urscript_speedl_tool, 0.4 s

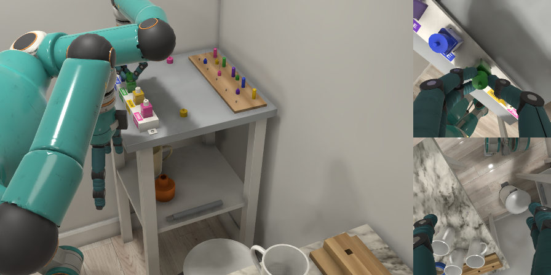R -170 606 692, 0 100 0, 0 0 100, 126, tips 0 -75 146, 12 74 147, -12 74 147. L -212 759 1311, 0 100 -1, 92 0 -39, 12, tips 0 15 145, 12 -15 146, -12 -15 147. Base. Camera 847, 1 60 80, 100 -2 0

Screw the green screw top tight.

speedl(in_tool([0.000, 0.000, 0.000, 0.00, 0.00, 0.00]), a=5) # right
rq_move(0) # right
set_thumb([0.000, 0.000, 0.000]) # right
set_index([0.000, 0.000, 0.000]) # right
set_middle([0.000, 0.000, 0.000]) # right
speedl(in_tool([-0.005, 0.001, 0.001, 0.00, -0.01, 2.04]), a=5) # left
rq_move(255) # left
set_thumb([0.000, 0.000, 0.000]) # left
set_index([0.000, 0.000, 0.000]) # left
set_middle([0.000, 0.000, 0.000]) # left
set_base([0.000, 0.000, 0.000])
